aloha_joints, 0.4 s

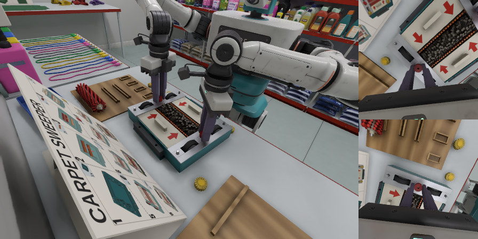R joints 123 35 -118 107 -66 76 149, 431 -152 67, 0 0 -100, -100 -5 0, 26. L joints 97 25 -87 91 -83 96 -157, 473 90 67, 0 0 -100, -69 -72 0, 25. Torso joints 231. Base. Camera 821 239 428, -62 -45 -65, -64 77 8
[1.699, 0.441, -1.521, 1.595, -1.451, 1.674, -2.741, 0.20, 2.147, 0.605, -2.063, 1.859, -1.150, 1.318, 2.605, 0.20, 0.231, 0.000, 0.000, 0.000]

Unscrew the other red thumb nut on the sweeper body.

[1.716, 0.441, -1.537, 1.592, -1.436, 1.665, -2.029, 0.11, 2.095, 0.626, -1.993, 1.856, -1.186, 1.369, 1.906, 0.11, 0.230, 0.000, 0.000, 0.000]
